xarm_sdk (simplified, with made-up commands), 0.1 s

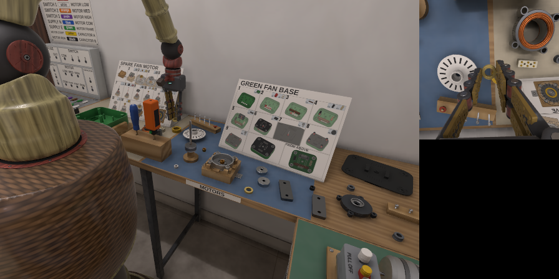R 560 -53 105, 1 1 -100, 11 99 1, 25. Base. Camera -242 -489 484, 83 28 -48, 33 -94 3
arm.set_servo_cartesian([559.5, -53.3, 104.6, 179.5, 0.3, 173.7])
arm.set_gripper_position(163)
base.move(0.0, 0.0, 0.0)

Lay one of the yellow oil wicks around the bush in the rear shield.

arm.set_servo_cartesian([546.7, -111.4, 105.0, 180.0, 0.2, 173.7])
arm.set_gripper_position(159)
